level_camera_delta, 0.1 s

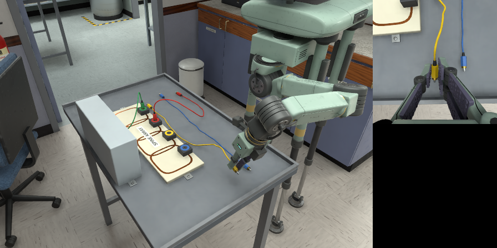R 139 619 649, -26 92 29, 85 8 52, 12. Base. Camera 1531, -1 59 81, 100 2 0

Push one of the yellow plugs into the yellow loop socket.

R492482515520503500488
